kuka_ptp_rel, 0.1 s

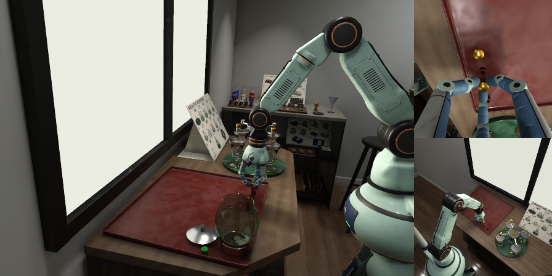R joints -4 28 115 0 32 44, 440 36 71, 0 1 -100, 76 -65 0, 15, tips 0 -15 144, 13 7 144, -14 8 144. Torso joints 315. Base. Camera 352 1048 562, 25 -92 -31, -96 -27 4

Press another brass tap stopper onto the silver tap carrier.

PTP_REL {A1 1.61, A2 -2.03, A3 -0.64, A4 0.37, A5 2.82, A6 -2.15}
GRIP(15.0)
